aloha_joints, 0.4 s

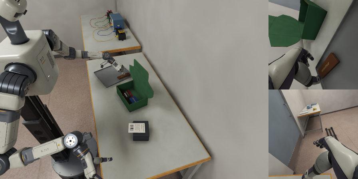R joints -24 34 13 125 -14 -71 127, 439 -494 1045, 76 -7 -64, -9 -100 0, 96, tips 15 -12 123, 21 106 124, 4 106 125, -13 107 122, -28 104 102. L joints 1 43 -2 72 87 -40 -110, 537 490 872, 52 28 -80, -48 88 0, 36, tips 15 -12 124, 15 -82 125, 6 -43 74, -10 -40 66, -21 -39 60. Torso joints 872. Base. Camera 529 -755 1807, 7 72 -69, 99 -10 0
[0.025, 0.758, -0.038, 1.248, 1.526, -0.703, -1.915, 0.38, 0.015, -0.012, 0.124, 0.015, -0.082, 0.125, 0.006, -0.043, 0.074, -0.010, -0.040, 0.066, -0.021, -0.039, 0.060, -0.415, 0.601, 0.222, 2.178, -0.249, -1.243, 2.210, 1.00, 0.015, -0.012, 0.123, 0.021, 0.106, 0.124, 0.004, 0.106, 0.125, -0.013, 0.107, 0.122, -0.028, 0.104, 0.102, 0.872, 0.000, 0.000, 0.000]

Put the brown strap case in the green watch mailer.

[0.047, 0.735, -0.039, 1.199, 1.546, -0.710, -1.980, 0.38, 0.015, -0.012, 0.124, 0.016, -0.083, 0.125, 0.006, -0.043, 0.074, -0.010, -0.040, 0.066, -0.021, -0.039, 0.060, -0.415, 0.600, 0.222, 2.178, -0.249, -1.243, 2.210, 1.00, 0.015, -0.012, 0.123, 0.021, 0.106, 0.124, 0.004, 0.106, 0.125, -0.013, 0.107, 0.122, -0.028, 0.104, 0.102, 0.872, 0.000, 0.000, 0.000]
